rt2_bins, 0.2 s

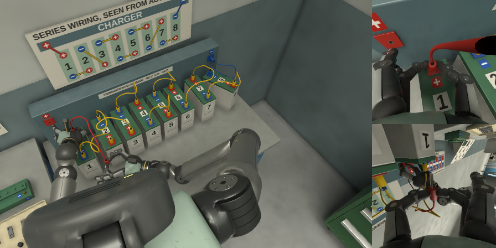R 534 -34 944, 63 78 0, -78 63 -1, 9, tips 0 -16 128, 23 79 145, 0 11 130, -23 77 145. L 761 28 929, 82 -19 -54, -31 -94 -13, 14, tips 0 14 144, 23 -78 145, 0 -17 146, -23 -78 145. Base. Camera -35 -39 1918, 48 -31 -82, -51 -86 2

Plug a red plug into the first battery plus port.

0 128 133 129 128 128 128 255 128 128 128 128 128 128 128 128 128 128 128 128 115 133 138 128 128 128 223 128 131 128 128 126 127 128 126 128 128 126 127 128 128 128
